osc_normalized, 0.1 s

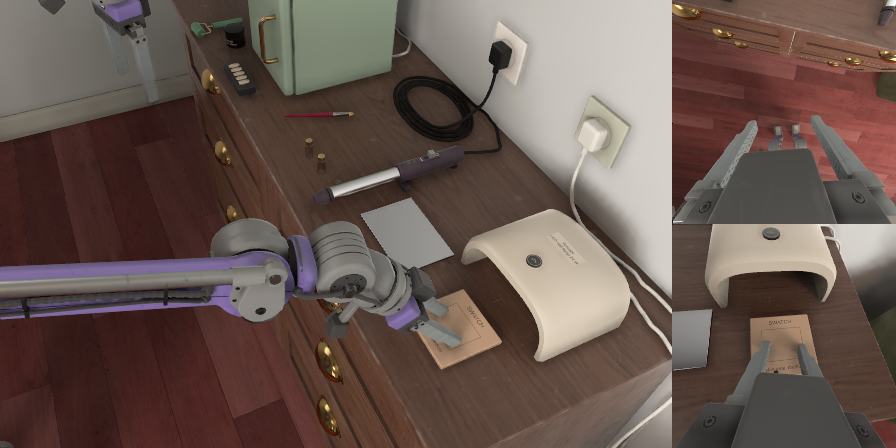R 724 -558 22, 58 -29 -76, -45 -89 0, 40. L 584 -15 196, 0 0 -100, 0 -100 0, 80. Camera 299 -804 735, 45 50 -74, 76 -65 1

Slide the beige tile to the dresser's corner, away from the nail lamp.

[-0.064, -0.073, 0.000, 0.000, 0.000, 0.000, 0.00, 0.000, 0.000, 0.000, 0.000, 0.000, 0.000, -1.00]
